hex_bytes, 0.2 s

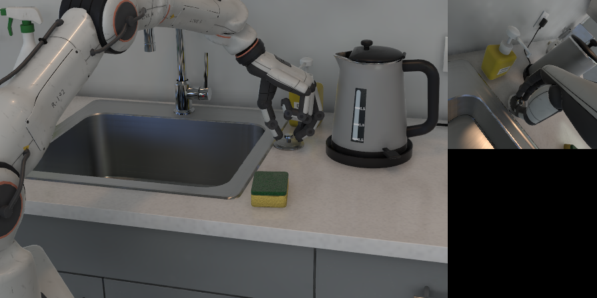R 122 572 1526, 0 100 0, 100 0 6, 24, tips 22 45 175, 34 91 178, 9 91 177, -14 57 92, -30 56 83. Camera 1514, -1 37 93, 100 3 0

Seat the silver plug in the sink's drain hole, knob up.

800800800800800800C968008188038007DD7FD7F97E7804800800800800800800
